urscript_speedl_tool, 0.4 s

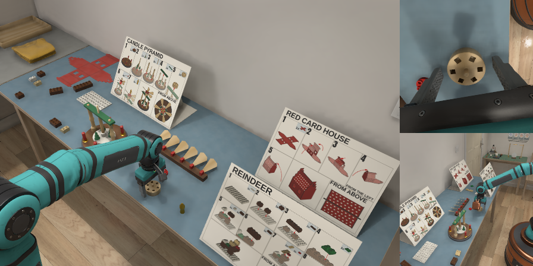R -164 1058 845, 0 100 0, -63 0 -78, 84. Base. Camera 1081, 1 68 74, 100 -1 0

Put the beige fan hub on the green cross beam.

speedl(in_tool([0.000, 0.000, 0.001, -0.01, 0.00, 0.00]), a=5)
rq_move(212)
set_base([0.000, 0.000, 0.000])
